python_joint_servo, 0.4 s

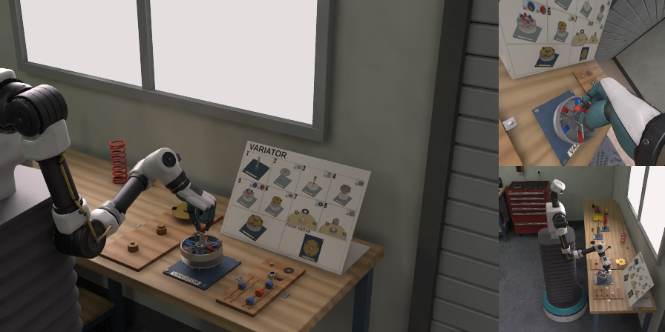R joints 3 7 104 -28 -92 65, 400 -361 120, 0 0 -100, 36 -93 0, 1, tips 15 35 124, 16 56 125, 7 45 63, -10 43 56, -22 42 51. Torso joints 439. Base. Camera -1043 -1230 1028, 82 41 -40, 45 -89 0
arm.servo_j([0.054, 0.116, 1.807, -0.488, -1.602, 1.127])
arm.gripper.move(0.001)
arm.move_thumb(0.015, 0.035, 0.124)
arm.move_index(0.016, 0.056, 0.125)
arm.move_middle(0.007, 0.045, 0.063)
arm.move_ring(-0.010, 0.043, 0.056)
arm.move_little(-0.022, 0.042, 0.051)
torso.move(0.439)
base.move(0.000, 0.000, 0.000)

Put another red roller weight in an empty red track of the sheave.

arm.servo_j([0.058, 0.109, 1.786, -0.497, -1.595, 1.146])
arm.gripper.move(0.000)
arm.move_thumb(0.017, 0.046, 0.120)
arm.move_index(0.018, 0.045, 0.121)
arm.move_ring(-0.010, 0.044, 0.055)
